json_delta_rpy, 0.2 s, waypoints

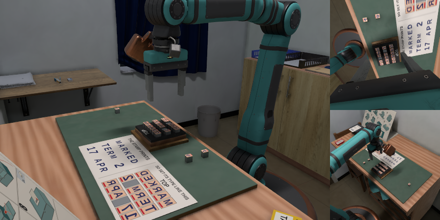R 482 -98 163, 0 0 -100, 91 -41 0, 85. Camera 1077 360 404, -74 -57 -36, -61 79 0

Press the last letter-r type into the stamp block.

{"done": true}
